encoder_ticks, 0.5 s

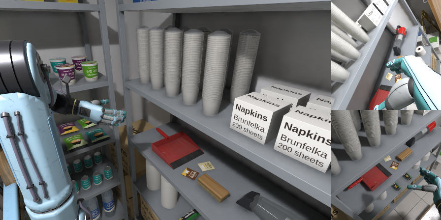R joints -66 -4 13 130 -67 89 -142, 496 209 403, 94 23 -24, 18 -96 -19, 96, tips 15 -12 123, 21 106 124, 4 106 125, -13 107 122, -28 104 102. Torso joints 685. Camera 229 -498 741, 54 72 -43, 80 -60 1
1302,2004,2196,3527,1285,3064,437,96,15,-12,123,21,106,124,4,106,125,-13,107,122,-28,104,102,685

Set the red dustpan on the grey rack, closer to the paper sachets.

1332,2006,2229,3532,1287,3062,445,96,15,-12,123,21,106,124,4,106,125,-13,107,122,-28,104,102,672
